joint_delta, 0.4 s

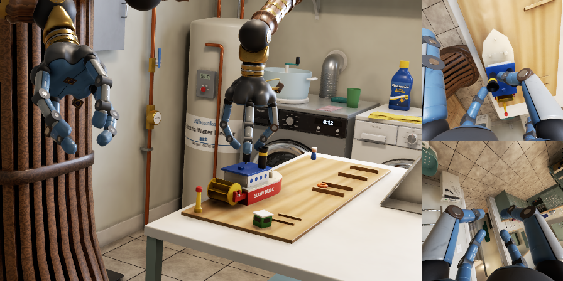R joints 97 92 -101 142 33 -75 63, 566 -543 278, 63 -39 -67, 74 3 68, 56, tips 0 -38 179, 38 0 179, 0 38 179, -38 0 179. L joints 39 102 -113 125 87 -65 -69, 533 124 143, 0 0 -100, 89 46 0, 35, tips 0 27 179, 142 0 161, 0 -27 179, -145 0 158. Torso joints 411. Base. Camera 1259 -1305 498, -49 84 -22, 86 52 6

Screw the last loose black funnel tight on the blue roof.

R500500500500500500500499i500500500m500500500r500500500 L505514515505519495552501t500500500i505500496m499501500r500500500 B500500500
